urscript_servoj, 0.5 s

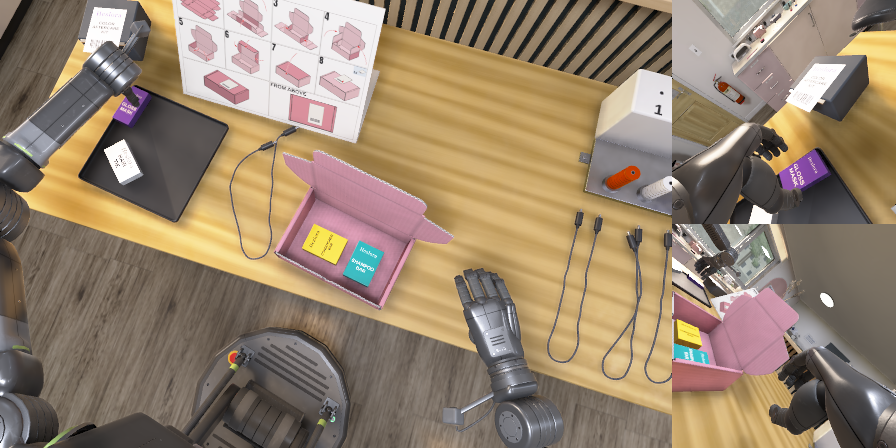R joints 19 58 -19 111 89 -31 -39, 499 -229 1024, 53 32 -78, 47 66 59, 36, tips 15 21 124, 21 72 126, 4 72 125, -12 73 122, -27 75 109. L joints 76 54 -84 56 50 -86 101, 522 591 930, 0 -1 -100, 7 -100 1, 56, tips 15 -11 125, 21 -82 126, 4 -83 125, -12 -83 122, -28 -86 109. Torso joints 344. Base. Camera 333 -74 1823, 19 12 -97, 50 -86 -1
servoj([0.3329, 1.0188, -0.3318, 1.9442, 1.5537, -0.5478, -0.6733]) # right
rq_move(159) # right
set_thumb([0.015, 0.021, 0.124]) # right
set_index([0.021, 0.072, 0.126]) # right
set_middle([0.004, 0.072, 0.125]) # right
set_ring([-0.012, 0.073, 0.122]) # right
set_little([-0.027, 0.075, 0.109]) # right
servoj([1.3344, 0.9473, -1.4678, 0.9860, 0.8675, -1.5072, 1.7549]) # left
rq_move(105) # left
set_thumb([0.015, -0.011, 0.125]) # left
set_index([0.021, -0.082, 0.126]) # left
set_middle([0.004, -0.083, 0.125]) # left
set_ring([-0.012, -0.083, 0.122]) # left
set_little([-0.028, -0.086, 0.109]) # left
set_torso([0.344])
set_base([0.000, 0.000, 0.0000])

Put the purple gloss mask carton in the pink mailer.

servoj([0.3337, 1.0189, -0.3322, 1.9443, 1.5531, -0.5487, -0.6719]) # right
set_ring([-0.012, 0.072, 0.122]) # right
set_little([-0.028, 0.075, 0.109]) # right
servoj([1.2768, 0.9187, -1.4649, 0.9645, 0.8538, -1.4660, 1.8089]) # left
rq_move(104) # left
set_index([0.021, -0.083, 0.126]) # left
set_ring([-0.012, -0.084, 0.122]) # left
set_base([0.000, 0.000, 0.0005])
